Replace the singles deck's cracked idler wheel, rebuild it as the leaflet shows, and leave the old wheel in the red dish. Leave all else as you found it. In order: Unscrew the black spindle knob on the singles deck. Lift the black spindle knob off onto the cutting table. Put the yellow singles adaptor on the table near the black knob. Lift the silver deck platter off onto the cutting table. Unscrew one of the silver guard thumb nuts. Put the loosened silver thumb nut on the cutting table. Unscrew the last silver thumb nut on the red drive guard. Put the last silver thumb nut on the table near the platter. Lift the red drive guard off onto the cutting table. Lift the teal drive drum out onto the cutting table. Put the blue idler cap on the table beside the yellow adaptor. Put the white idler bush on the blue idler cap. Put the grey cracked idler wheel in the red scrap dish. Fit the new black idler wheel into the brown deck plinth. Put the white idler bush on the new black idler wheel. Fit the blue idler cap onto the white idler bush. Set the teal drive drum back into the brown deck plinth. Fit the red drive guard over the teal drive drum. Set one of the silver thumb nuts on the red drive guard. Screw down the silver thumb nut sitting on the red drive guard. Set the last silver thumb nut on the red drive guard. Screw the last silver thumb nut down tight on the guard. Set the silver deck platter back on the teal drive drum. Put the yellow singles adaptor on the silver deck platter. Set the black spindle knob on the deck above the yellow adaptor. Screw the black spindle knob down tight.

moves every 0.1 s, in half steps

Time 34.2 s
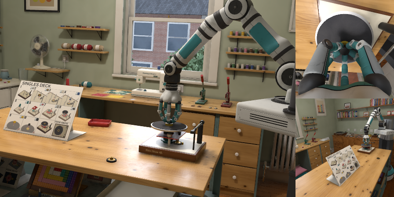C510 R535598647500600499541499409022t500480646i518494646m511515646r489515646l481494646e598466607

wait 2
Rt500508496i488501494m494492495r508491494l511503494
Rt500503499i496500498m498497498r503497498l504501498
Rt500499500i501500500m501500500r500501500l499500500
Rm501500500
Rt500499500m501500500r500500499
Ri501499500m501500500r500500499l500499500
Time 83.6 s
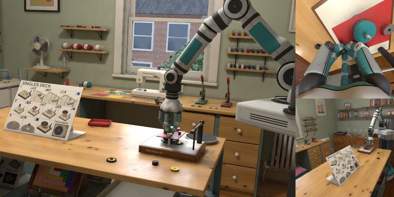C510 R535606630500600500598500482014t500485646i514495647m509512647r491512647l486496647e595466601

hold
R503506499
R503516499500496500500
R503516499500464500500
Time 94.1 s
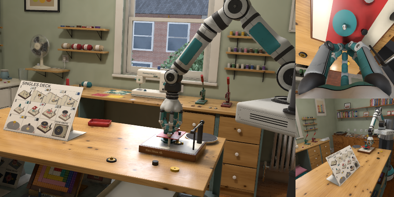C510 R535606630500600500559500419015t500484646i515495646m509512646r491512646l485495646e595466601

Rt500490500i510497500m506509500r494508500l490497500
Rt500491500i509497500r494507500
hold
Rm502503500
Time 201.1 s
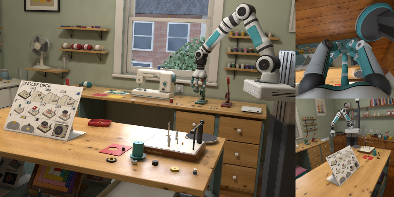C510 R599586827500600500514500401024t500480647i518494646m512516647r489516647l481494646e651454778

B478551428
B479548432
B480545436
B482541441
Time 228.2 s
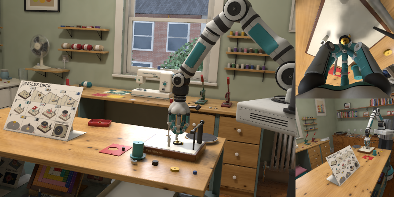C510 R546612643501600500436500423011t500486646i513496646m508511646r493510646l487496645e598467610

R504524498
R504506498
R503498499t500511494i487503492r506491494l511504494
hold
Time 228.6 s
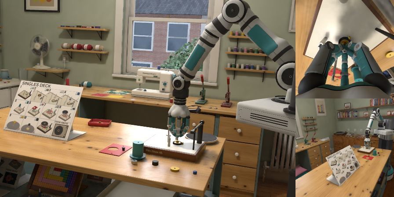C510 R546615642500600500436500423011t500486646i513496646m508511646r493510646l487496645e596469611

hold
R503500499
R503502499
R503506499
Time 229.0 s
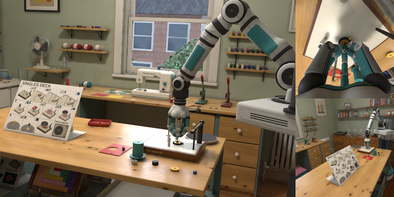C510 R546615642500600500436500423011t500486646i513496645m508510646r493510646l487495646e596469611

R502508501
R503510499
R503510499
R503510499
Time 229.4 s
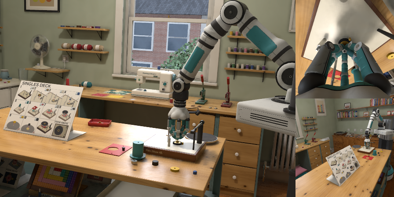C510 R546618642500600500436500423011t500486646i513496645m508510646r493510646l487495646e595471612

R502510501
R502510501
R502510501t500508495i492501495m495491494r504495497l507503496
hold
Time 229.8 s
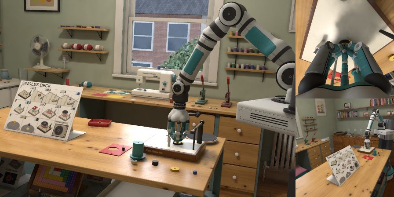C510 R546620642500600500436500423011t500486646i513496645m508511646r493511646l487496646e593472613

hold
Ri491501496m494490494
hold
Rt500506497i493501497m495492495r503495497l506502497
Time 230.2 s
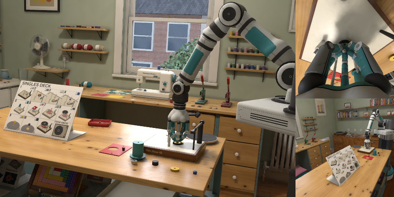C510 R546620642500600500436500423011t500486646i513495646m509511646r493511646l487496646e593472613

Rt500502499i497501498m498497498r501498499l502501499
R503498499t500499500i500500499m500501500r499500500l499500500
Ri501500500r499501500
Rm500501500l499500500
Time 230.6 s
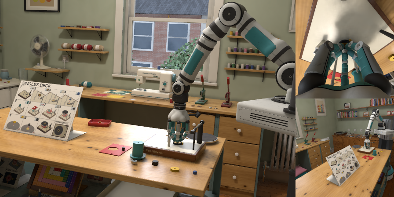C510 R546620642500600500436500423014t500484646i515495646m509512647r492512646l485495646e593472613

Rt500499500i501500500m501500500r499501500l499500500
Rt500497500i502499500m502502500r499502500l497499500
Rt500496499i504498499m503503499r498503499
Rt500497500i503499500r498503500l497499500
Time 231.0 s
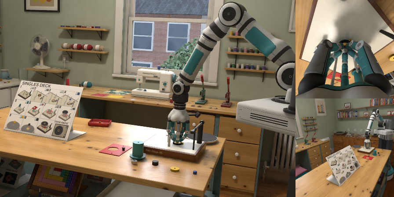C510 R546620642500600500436500423020t500481645i517494645m511514646r491514646l483495646e593472613

Rm502503500r497503500l497499500
Rt500499501
Rt500499501i501500501l498499501
hold
hold
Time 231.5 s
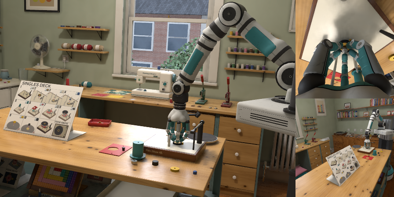C510 R546620642500600500436500423025t500479647i519494646m512516646r488516646l480494647e593472613

R503474499t500499500i502499500m500501500r499502500l499500500
R503448499
R503422499t500499500
R503408499
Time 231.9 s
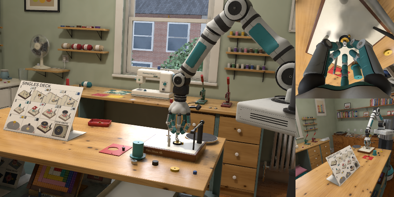C510 R546608642500600500436500423027t500479647i521493646m512517646r487518646l479494647e598466610

R502406497
R504418491
R509440465
R515460438
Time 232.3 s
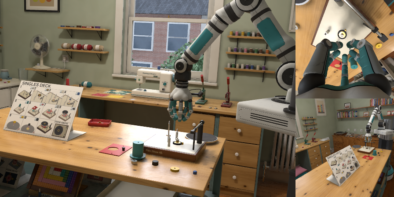C510 R547593637500600500436500423027t500478647i521493646m512517646r487518646l479494647e607457603

R519478414
R522490402
R523500397
R522506399
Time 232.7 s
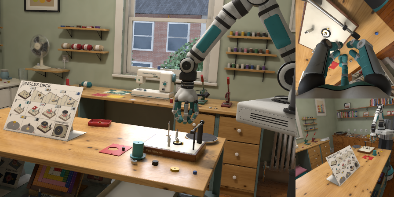C510 R551592616500600501436501423027t500478647i521493646m512517646r487518646l479494647e612452593

R523512400
R523518400
R522524402
R522528402
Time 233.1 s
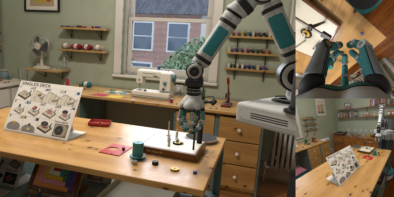C510 R555595598500600501436501423027t500478647i521493646m512517646r487518646l479494647e613450585

R522536406
R520546412
R517560425
R514570440
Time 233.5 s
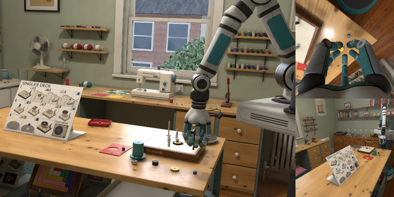C510 R559605579500600501436501423027t500478647i521493646m512517646r487518646l479494647e607453578

R508566467
R505552489
R503528499
hold
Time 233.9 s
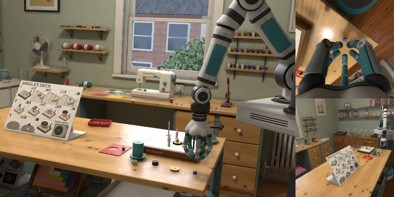C510 R559617574500600500436500423027t500478647i521493646m512517646r487518646l479494647e597459575

hold
hold
hold
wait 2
R502516501
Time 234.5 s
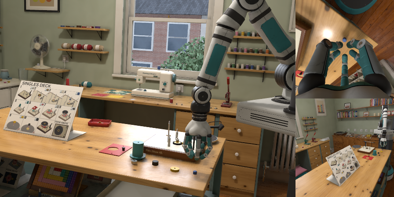C510 R560617574500600500436500423027t500478647i521493646m512517646r487518646l479494647e597459575

R502534501
R502552501
R502558501
R502550501
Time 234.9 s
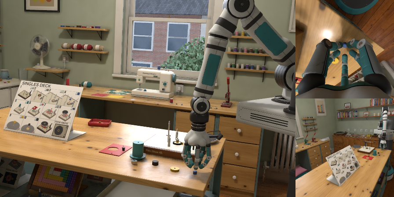C510 R559629574501600500436500423027t500478647i521493646m512517646r487518646l479494647e588467575

R503538499
R503524499
R503516499
hold
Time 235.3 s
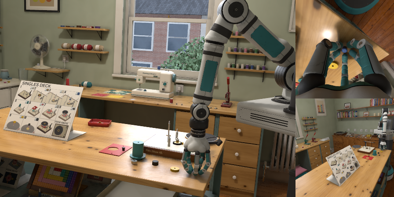C510 R559634574500600500436500423027t500478647i521493646m512517646r487518646l479494647e584472575

hold
hold
R503500502t500504500i497501500m498498500r501498500l503501500
Rt500505500i496501500m497496500r502497500l505501500
Rt500505500
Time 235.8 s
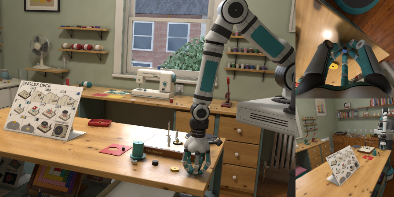C510 R560634574500600500436500423022t500482647i519494646m511515647r488516646l482494647e583472575

Rt500505500i496502500m497496500r502497500l505501500
Rt500505500i496502500m497496500r502497500l505501500
Rt500505500i496502500m497496500r502497500l505502500
Rt500500499i495501500m500499500r502496500l505502500
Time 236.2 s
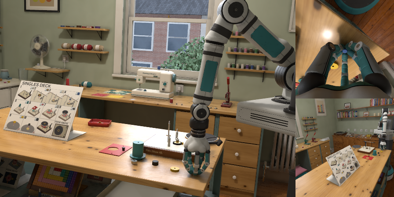C510 R560634574500600500436500423014t500486647i515496647m509512647r490513646l486496647e583472575

R503500499t500500499i495501500m500500499r502496500l501500499
Ri499500500r503496500
Rt500504498i496501497m497495497r502498498l506502497
Rt500508497i491503494m494491495r505494495l511504494
Rt500511494i486505491m491487492r507490491l516506491
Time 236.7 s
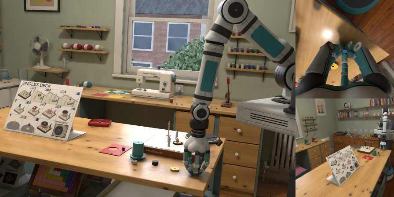C510 R560634574500600500436500423013t500486646i513495647m509512646r492512646l487496647e583472575

Rt500510495r508489492
hold
Rm491487492r507490493
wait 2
R503484499
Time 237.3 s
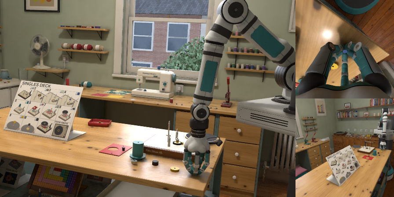C510 R560633574500600500436500423011t500487646i513496646m508512647r492511645l488496647e583472575

R502464501
R499440504
R499424512
R499412523
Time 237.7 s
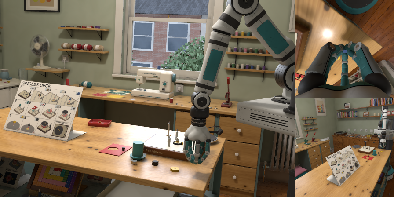C510 R559622575500600500436500423011t500487646i513496646m508512647r492511645l488496647e592463576

R494408537
R492414552500498500500m491487491r506490494
R490422565
R487434578500500500500
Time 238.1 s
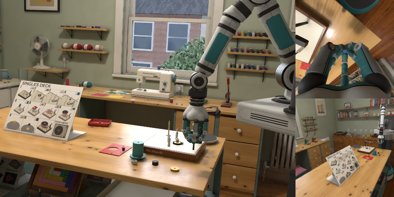C510 R557602588499600500436499423011t500487646i513496646m508512647r492511646l488496647e608453581

R484444585
R483454590
R483462594
R483472597
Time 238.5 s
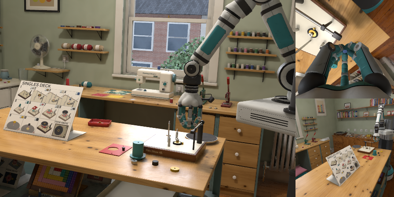C510 R553593608500600499436499423011t500487646i513496646m508512647r492511646l488496647e613450588

R484480600
R483488602t500510495i488505493m491486491
R483496602
R483510597
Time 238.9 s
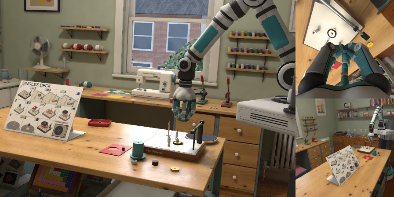C510 R549591627500600499436499423011t500488646i513496646m508512647r492511646l488496647e611453597

R485522591
R491536568
R496550543
R498566518t500510494m491485490r506490494
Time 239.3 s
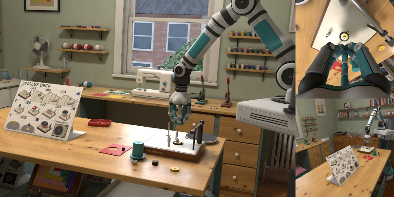C510 R546601643500600499436499423011t500488646i513496646m508512647r492511646l488496647e604460606

R501574503
R504564498
R503544499
R503522499
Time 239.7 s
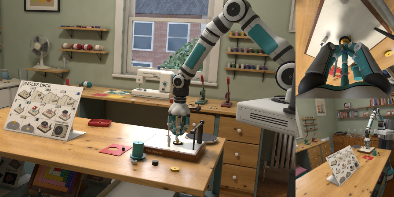C510 R546613643500600500436500423011t500488646i513496646m508512647r492511646l488496647e597468610

hold
hold
hold
hold
R504500501
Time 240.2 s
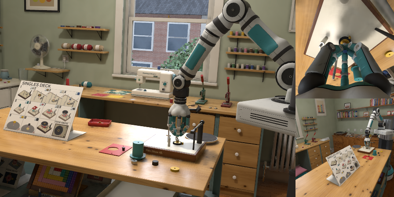C510 R546614643500600500436500423011t500488646i513496646m508512647r492511646l488496647e597468611

R504504501
R502506501
R502506501i488504494m490484489l514504492
R503506499
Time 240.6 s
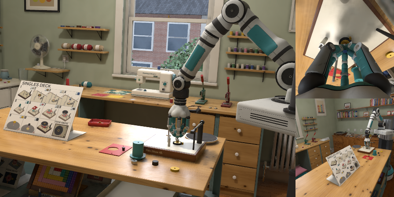C510 R546615643500600500436500423011t500488646i513496647m508512647r492511646l488496647e596469611

R503506499
R503506499
R503508499
hold
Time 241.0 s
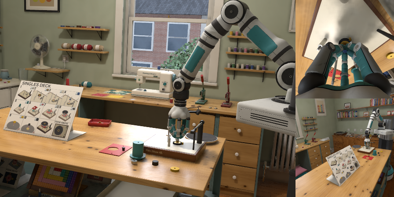C510 R546617643500600500436500423011t500487646i513496647m508511647r492511646l488496647e595470612

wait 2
Rt500513493i486505491m489482487r507489493l517506490
Rt500518488i477508484m484476479r512482486l525509482
Rt500520487i475509482m483474477r514480484l527509480
R503502499
R503504499t500520487m483474476l527509480
R503506499
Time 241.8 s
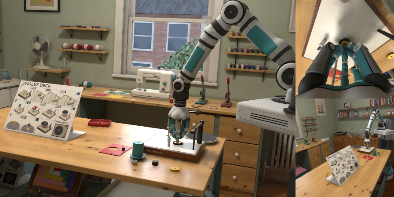C510 R546617643500600500436500423010t500488646i512496647m508511646r492511646l489496647e595470612

R503510499
R503512499
R503512499
R503514499
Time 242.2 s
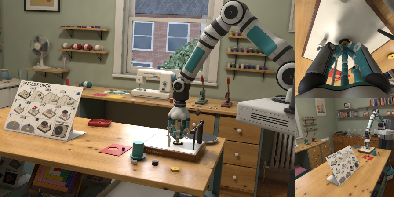C510 R546618643500600500436500423010t500488646i513496647m508511646r493511645l489496646e595471612

Rt500519488i474509480m484477481r515479482l527509480
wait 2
R503512499t500510494i486505491m491487491r508489492l515505491
R504510501t500501500i500500501m500499500r500499500l501500500
Rt500499500m501500500r499500500l499500500
R503508499i500499500r499500500
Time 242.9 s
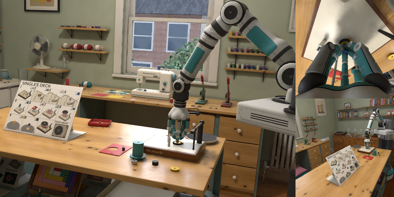C510 R546618643500600500436500423014t500486647i514495648m509513647r492512646l488495647e595471612

R503504499t500499499i500500499m500500499r499500499l499500499
R504496501m500500499r500501499
R506494499t500495500i504499499m502503500r497504500l495498500
R503492499t500492500i507498499m504506499r495507500l492497500
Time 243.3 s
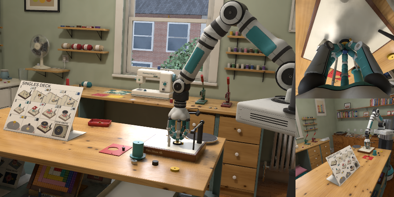C510 R546618643500600500436500423019t500483646i516494647m510515646r490514645l485495646e595471612

R503492499m505505500r495506501
Rt500497500i504499500m503502500r497503501l495499500
Rm501500501r500500501
hold
R503494499t500497500i502500500m501502500r499501500l497499500
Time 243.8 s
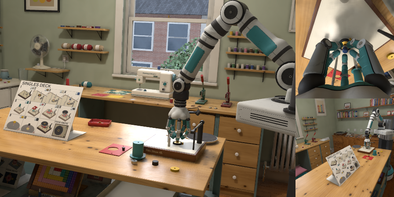C510 R546617643500600500436500423028t500478646i521493646m513518647r487518646l479493646e595470612

R503476499t500493500i506498500m503505500r496505500l494498500
R503452499t500490500i509497500m505508500r494508500l491497500
R503428499t500489500i511497500m506509500r493509500l489497500
R503410499t500489500i511497500m507510500r493510500l488496500
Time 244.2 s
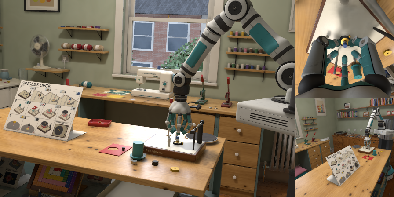C510 R546608643500600500436500423045t500469646i529491646m518525647r482525646l472491646e599465609

R500408500t500490500i511497500m507509500r493509500l489497500
R498418496500502500500
R479438484500510500500
R456458468498518499500
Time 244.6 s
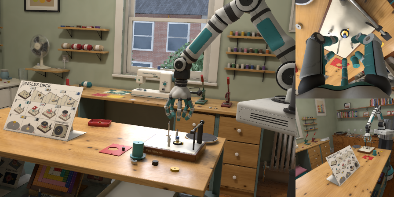C510 R544591641499600500434500425066t500459646i539488646m524533647r476533646l461488646e607457603

R433478456498524499500
R423492449500528500500
R420502444500530500500
R420508444500532500500
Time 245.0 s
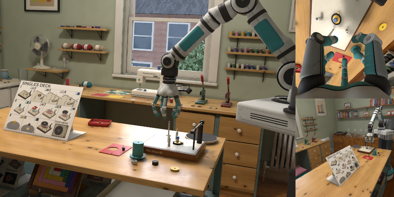C510 R528589631500600500420500440067t500459646i540487646m524533647r475533646l461488646e600461599

R421514445499532502500
R421520445499532502500
R423526446499530502500
R425532447499528502500
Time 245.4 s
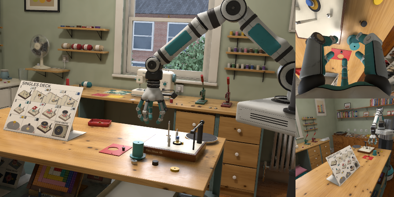C510 R510594619501600500408501460067t500459646i540487646m524533647r475534646l461488646e588469595

R435540454501526503500
R448546463501522503500
R471548478499512502500
R491542492
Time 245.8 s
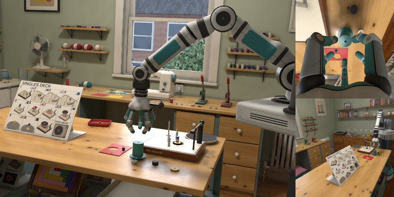C510 R499602611500600500403500475067t500459646i540487646m524533647r475534646l461488646e579480593

R503524499
hold
hold
R503498499
